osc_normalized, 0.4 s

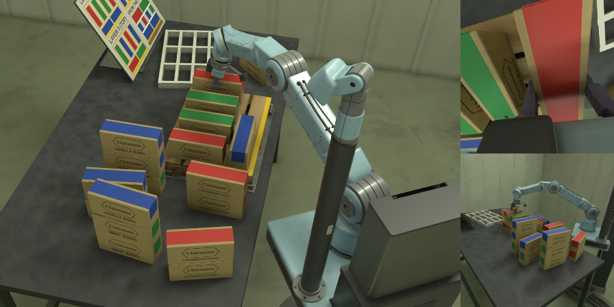R 737 199 857, 8 15 -99, 86 -50 0, 57. Base. Camera -735 663 2072, 66 -24 -71, -31 -95 3

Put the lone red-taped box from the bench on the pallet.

[0.000, -0.003, -0.092, -0.011, -0.007, 0.001, -0.31, 0.000, 0.000, 0.000]
